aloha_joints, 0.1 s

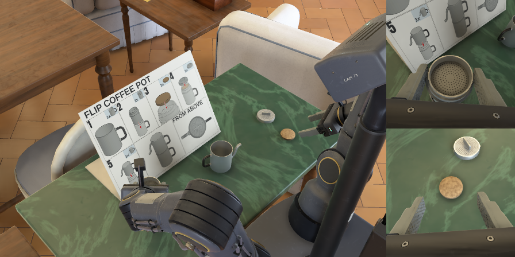R joints 15 3 -60 138 70 47 29, 278 -385 77, 70 18 -69, 26 -97 0, 73. L joints 17 0 1 135 62 30 62, 397 177 155, 55 -55 -63, -70 -71 0, 63. Torso joints 496. Camera -210 614 1121, 50 -49 -71, -70 -72 1
[0.302, 0.004, 0.026, 2.353, 1.076, 0.518, 1.081, 0.57, 0.260, 0.053, -1.041, 2.412, 1.223, 0.824, 0.507, 0.66, 0.496]

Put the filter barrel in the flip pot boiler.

[0.305, 0.010, 0.023, 2.348, 1.072, 0.524, 1.085, 0.48, 0.260, 0.053, -1.041, 2.411, 1.222, 0.823, 0.508, 0.66, 0.496]
